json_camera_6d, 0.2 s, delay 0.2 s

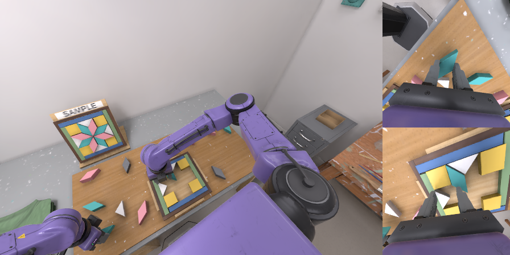R -127 231 652, 0 64 77, 93 -28 23, 48. L -327 385 514, -1 63 77, -91 -33 26, 33. Base. Camera 720, 0 -64 -77
{"right": {"position": [-0.127, 0.231, 0.652], "rotation": [-0.363, -0.717, 0.595, 0.932, -0.277, 0.235], "gripper": 0.048}, "left": {"position": [-0.327, 0.385, 0.514], "rotation": [-0.422, 0.699, -0.577, -0.906, -0.332, 0.262], "gripper": 0.033}, "base": [0.000, 0.000, 0.000]}

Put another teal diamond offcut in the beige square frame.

{"right": {"position": [-0.125, 0.156, 0.709], "rotation": [-0.059, -0.768, 0.638, 0.998, -0.042, 0.042], "gripper": 0.048}, "left": {"position": [-0.238, 0.325, 0.548], "rotation": [-0.368, 0.715, -0.594, -0.930, -0.287, 0.230], "gripper": 0.000}, "base": [0.000, 0.000, 0.000]}
